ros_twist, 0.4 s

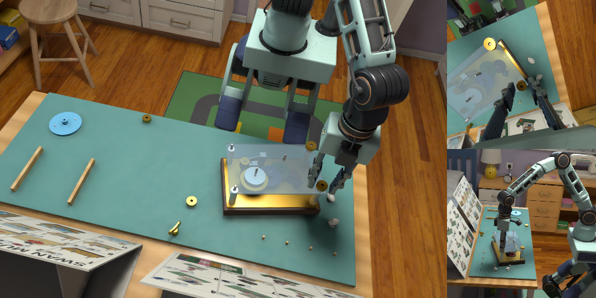R 507 151 133, 0 0 -100, 8 100 0, 36. Base. Camera 980 -31 772, -61 -7 -79, -22 97 9

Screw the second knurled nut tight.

twist: {linear: {x: -0.001, y: 0.000, z: 0.001}, angular: {x: 0.00, y: 0.00, z: 0.81}}
gripper: {position: 0.001}
cmd_vel: {linear: {x: 0.000, y: 0.000}, angular: {z: 0.000}}
